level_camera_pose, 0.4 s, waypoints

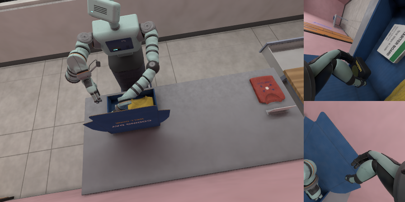R -314 661 315, 8 97 -21, 34 -23 -91, 30, tips 13 18 105, 18 60 105, 4 61 106. L -304 987 292, 7 93 -36, 98 0 17, 55, tips 13 -3 105, 18 -70 105, 4 -71 105. Base. Camera 1889, -5 92 40, 100 6 0
R422665329508597479534477409030t500500500i500500500m500500500 L424747323507593464598500517055t500500500i500500500m500500500 B500500500

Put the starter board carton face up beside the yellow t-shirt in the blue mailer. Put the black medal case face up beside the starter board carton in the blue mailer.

R429656315504597475518474405030 L424747323507593463598500518041t501483499i500511499m500505500
